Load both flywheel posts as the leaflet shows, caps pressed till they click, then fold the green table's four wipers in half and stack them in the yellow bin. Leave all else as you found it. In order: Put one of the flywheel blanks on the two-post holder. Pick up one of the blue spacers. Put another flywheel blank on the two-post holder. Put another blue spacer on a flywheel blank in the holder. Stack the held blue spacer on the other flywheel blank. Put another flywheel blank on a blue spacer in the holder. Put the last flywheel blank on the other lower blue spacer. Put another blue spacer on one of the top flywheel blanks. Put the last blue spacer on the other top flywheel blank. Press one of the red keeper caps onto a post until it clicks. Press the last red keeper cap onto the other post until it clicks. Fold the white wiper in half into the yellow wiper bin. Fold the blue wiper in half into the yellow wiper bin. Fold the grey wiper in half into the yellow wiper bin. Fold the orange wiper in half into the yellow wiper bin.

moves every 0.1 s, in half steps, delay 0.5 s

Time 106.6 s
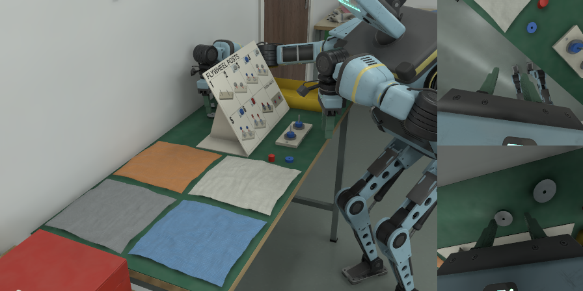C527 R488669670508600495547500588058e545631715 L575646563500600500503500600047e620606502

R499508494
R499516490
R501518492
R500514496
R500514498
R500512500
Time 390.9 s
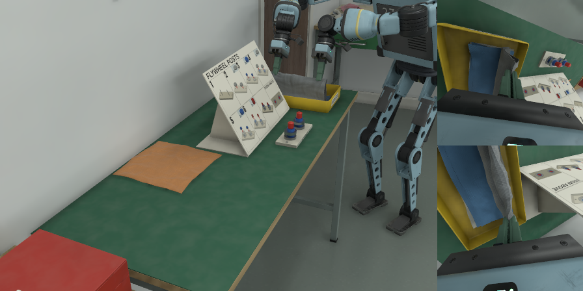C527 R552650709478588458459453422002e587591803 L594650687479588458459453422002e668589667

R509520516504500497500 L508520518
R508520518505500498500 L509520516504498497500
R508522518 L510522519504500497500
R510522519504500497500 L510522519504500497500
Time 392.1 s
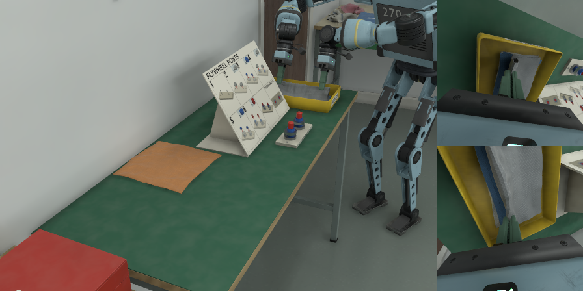C527 R558663721482592466457462418002e587596811 L600663699483592466457462419002e669598670

hold
L500500500
hold
hold
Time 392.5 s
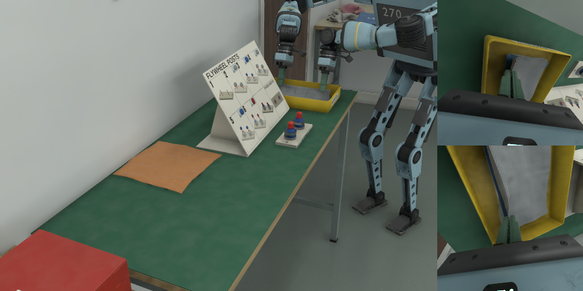C527 R559666723483593468457464417002e588596811 L601666701483593468456464418002e669600671

R500500500500500500520 L500500500500500500520
hold
hold
hold
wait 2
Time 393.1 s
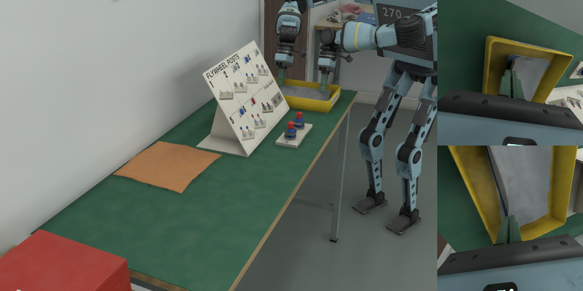C527 R559666723483593468457464417002e588597812 L601666701484593468456464418002e669600671

R502494501501500498500 L500494500502500501500
R502486501503500499500 L502486501503500499500
R502476501503500499503 L502476501503500499503
R501472503504500497504 L501472503505500498504
R501468503506500497500 L501468503505500498500
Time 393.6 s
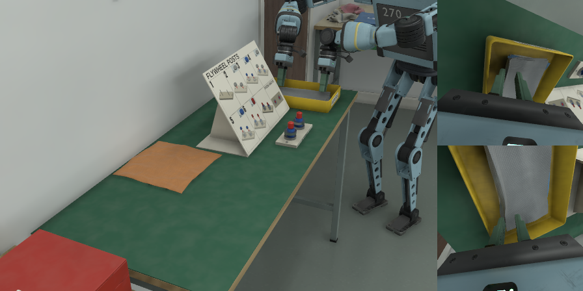C527 R559666723483593468457464417022e588597812 L601666701484593468456464418022e669600671

R504464502506500497500e495474493 L502464501506500497500
R509456500507502495500 L506456497507502495500
R511446501509506496503 L510446494509504496503
R514442499512506495500 L511442492510504494500
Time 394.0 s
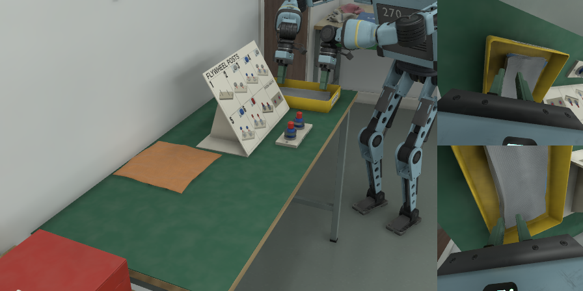C527 R560663724484594470456466417026e587595812 L601663701484594470456466417026e669598670

R514442499512504495500 L509442491510504494500
R511452501509504496500 L508452493507504495500
R509468500506502497500 L506468497506504497500
R504484500 L502484496
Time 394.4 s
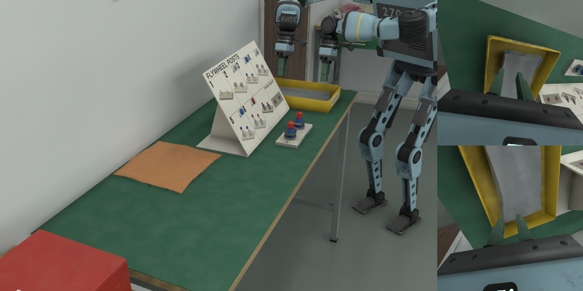C527 R561654724487596475454472416029e586590811 L602654701486596475454472416029e670595667

L501496498
hold
hold
hold
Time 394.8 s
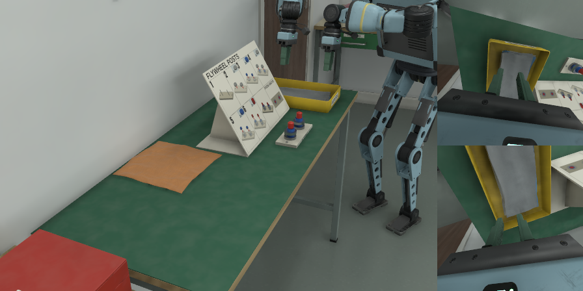C527 R563642724489598483450480416029e586584808 L604642700489598482451479416029e671589662

R515500497501504498503 L515500494501502498503
R535500494504506497505 L530500487504506497505
R557500492506508497500 L548500478506508497500
R571500491507512495503e501492482 L560500473507512495503
R576500489507514495500 L565500472508512493500
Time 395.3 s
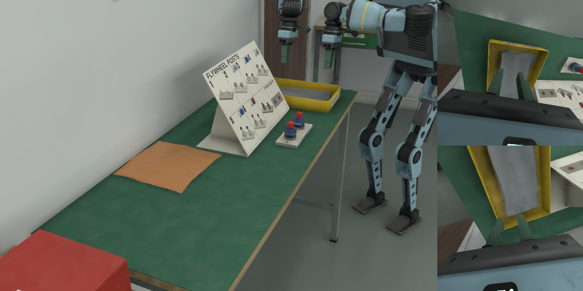C527 R564641724490598483450481415029e586583807 L605641699490598483450480416029e672588661

R576500489510512494503 L564500474508512493503
R576500489508512493500 L564500474508512493500
R577500487508512493500 L565500472509512491500
R579500488508512493500 L565500472509512491500
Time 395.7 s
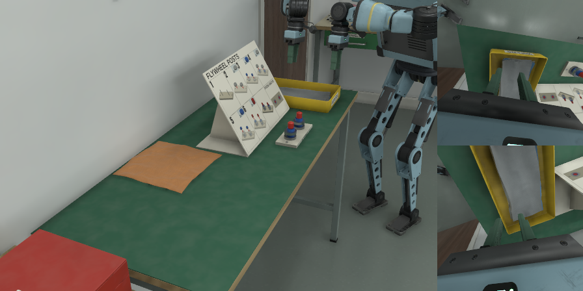C527 R573641723492599487445485418037e586583805 L613641696491599487446484418037e676589656

R575500488508512493504 L562502474508512493504
R559500491506510494500 L550502479506510494500
R544500494505506496500e504496480 L535500485503508495500
R524500497 L517500493
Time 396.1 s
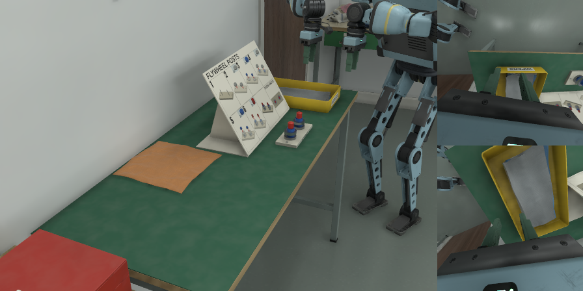C527 R590641720495600494437492423040e586583800 L627641690495600494437492423040e687590645

R505500498500502500500 L505500498
hold
hold
hold
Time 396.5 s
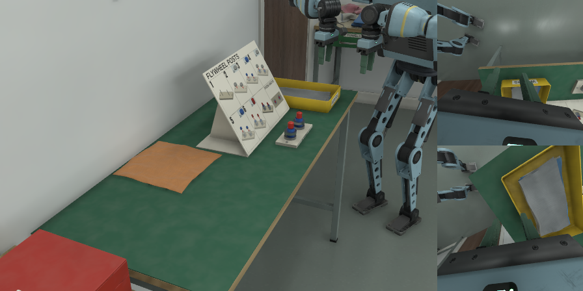C527 R605641717500600499431499428044e588584792 L639641685499600499431499428044e699591637

R500500500
B501502499
B501503498
B502504498
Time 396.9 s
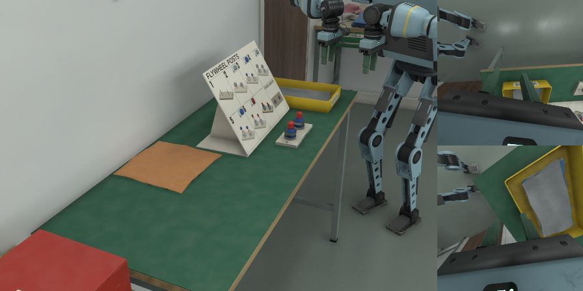C527 R607641717500600500430500429044e588583791 L641641684500600500430500429044e701591636

B502505498
B502506497
B503507496
B504508495
B504509495
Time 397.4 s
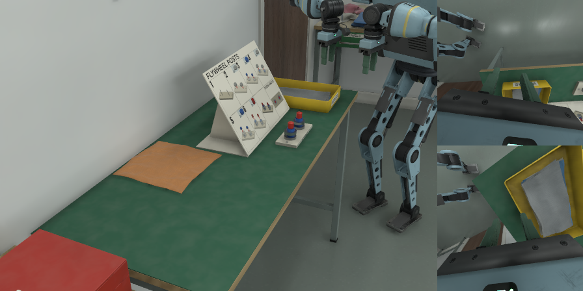C527 R607641717500600500430500429044e589583790 L641641684500600500430500429044e701591635

B504510494
B504511494
B505512493
B506514493
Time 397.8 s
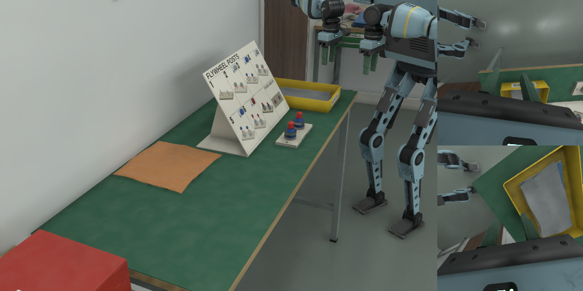C527 R607641715500600500429500430044e589583789 L641641682500600499429500429044e700591633

B506515492
B506515492
B507516491
B508518490
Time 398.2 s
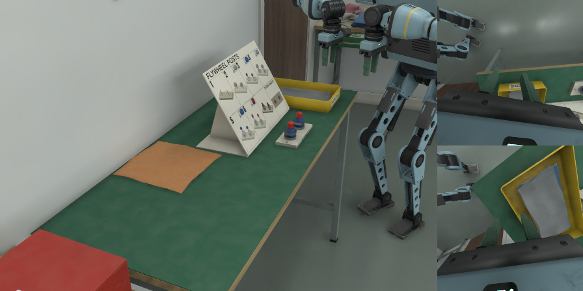C527 R607641712500600500428500431044e591583786 L640641678500600499428500431044e698591628

B508519490
B508519490
B508520489
B509521488
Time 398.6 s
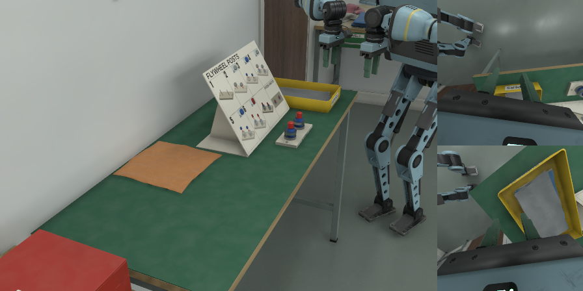C527 R607641707500600500426500433044e592583782 L639641673500600500426500433044e697591622

B510522488
B510523487
B510524487
B510525486
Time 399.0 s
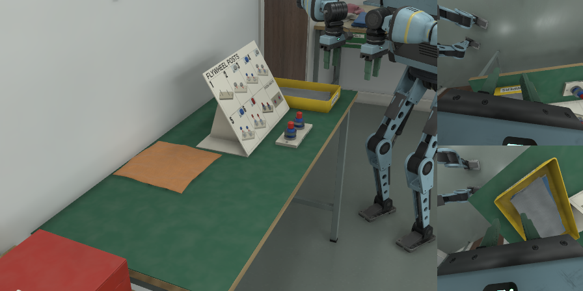C527 R607641702500600500424500435044e595583777 L638641666500600500424500435044e694591614

B511526486
B512526485
B512527485
B512528485
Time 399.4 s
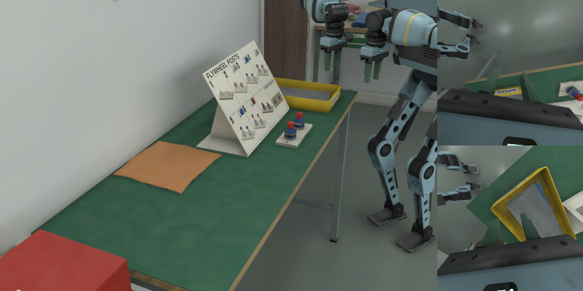C527 R606641695500600500421500438044e597583772 L636641658500600500422500438044e690591604

B512529484
B512530484
B513530483
B514531483
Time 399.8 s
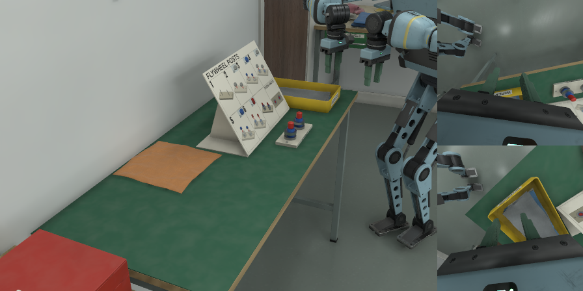C527 R606641688500600500419500442044e600583764 L634641650500600500419500442044e685591593

B514532483
B514533482
B514533481
B514534481
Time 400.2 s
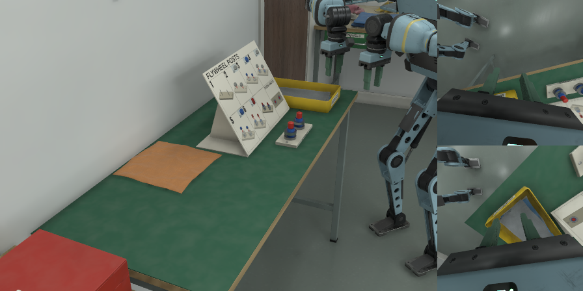C527 R605641679500600500416500446044e602583756 L631641640500600500416500446044e679591581

B515534482
B515535481
B515535480
B516536480
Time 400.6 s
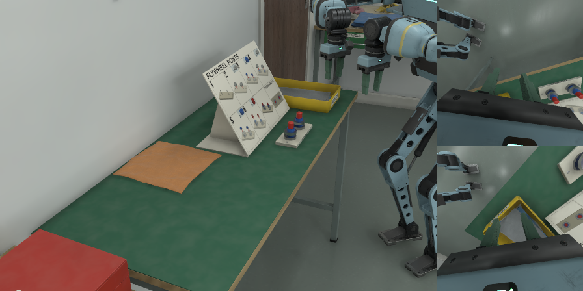C527 R602641670500600500413500451044e604583747 L626641629500600500413500450044e672591568

B516536480
B516537480
B516537480
B516538479
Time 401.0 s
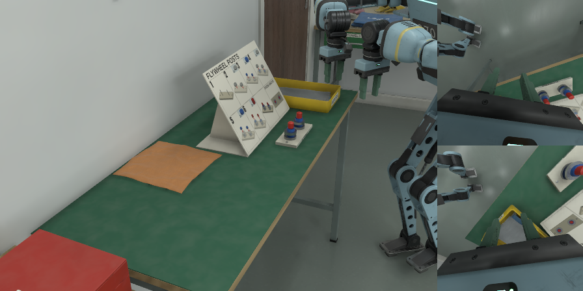C527 R600641661500600500410500456044e606583737 L621641618500600500410500456044e663591555

B516538479
B517538479
B517539479
B517539478
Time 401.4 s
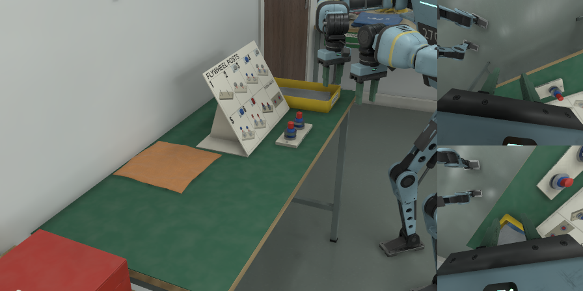C527 R597641650500600500408500462044e608583727 L615641607500600499408500461044e653591541

B517539478
B517540478
B517540478
B518540478
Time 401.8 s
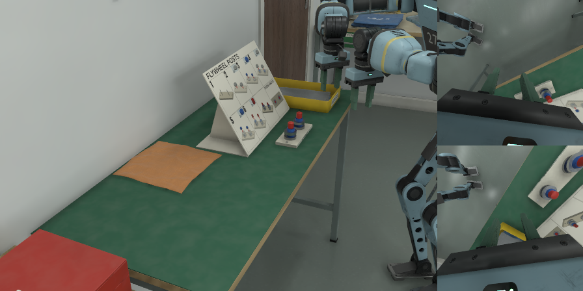C527 R592641640500600500405500468044e609583716 L608641595500600500406500467044e642591527

B518540478
B517540478
B517540478
B518541478
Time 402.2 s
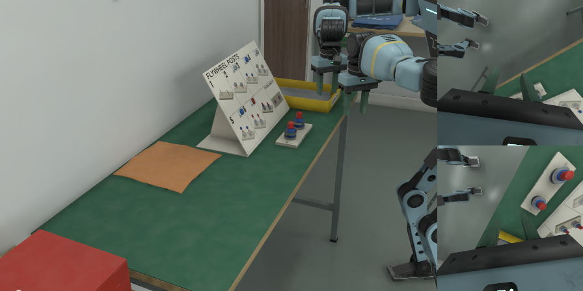C527 R588641630500600500403500474044e609583704 L600641584500600499403500474044e629591514

B518541477
B518541477
B518540478
B517540478
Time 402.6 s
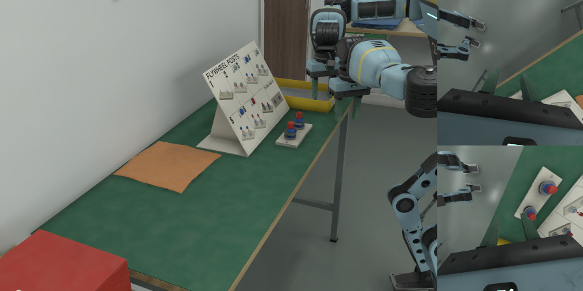C527 R582641620500600500402500481044e608583692 L591641573500600500402500480044e615591501

B517540478
B518541478
B518541478
B517540477
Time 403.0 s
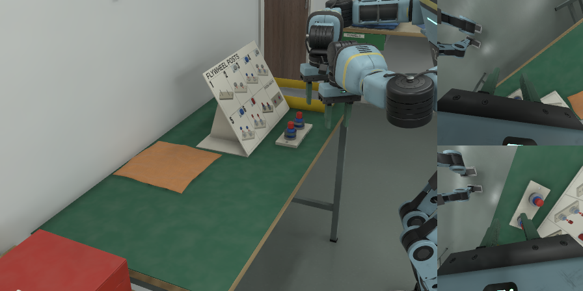C527 R575641610500600500401500488044e606583680 L581641563500600500401500487044e600591489

B517539478
B517539478
B517540478
B517540478
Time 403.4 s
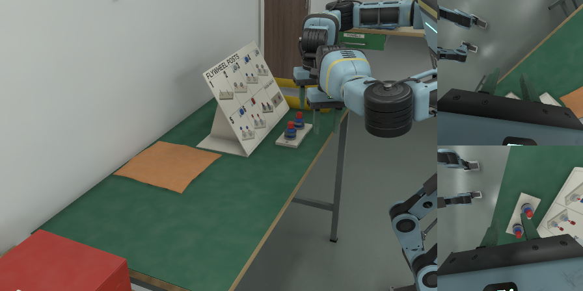C527 R568641600500600500400500495044e604583668 L571641553500600500400500494044e585591478

B517539479
B517538479
B517538479
B517538479
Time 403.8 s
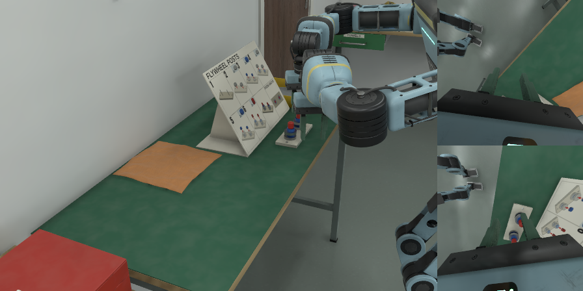C527 R560641592500600500400500502044e601583657 L560641544500600500400500501044e569591469

B516537479
B516537480
B516537480
B515536480
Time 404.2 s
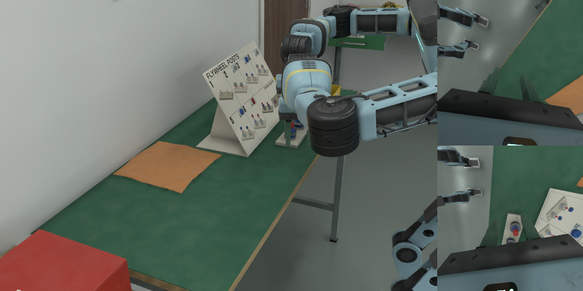C527 R552641584500600500400500508044e597583646 L549641536500600500400500508044e552591460

B515535480
B515535481
B515534481
B515534482
